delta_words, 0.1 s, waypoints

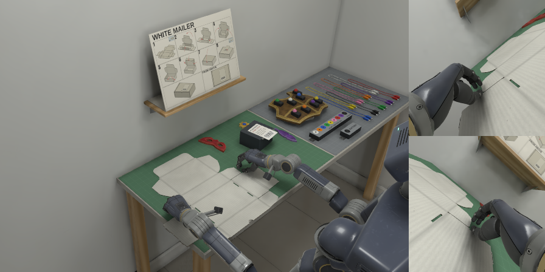R 168 1171 1404, -43 85 32, -68 -53 51, 8, tips 15 37 123, 23 60 125, 6 60 125, -10 40 66, -22 39 60. L -106 1171 1151, -30 84 45, 45 54 -71, 8, tips 15 -37 123, 24 -60 125, 6 -60 125, -10 -40 66, -21 -39 60. Base. Camera 1952, 0 58 81, 100 -1 0

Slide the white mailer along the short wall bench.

R right 13 down 2 near 11 tipaway 0 open 4t500496501i500500500m500499500r500500499l500500500 L right 13 down 2 near 11 ccw 1 tipright 1 open 4t500506501i500500500m501501500r500501502l500499501 B500501500
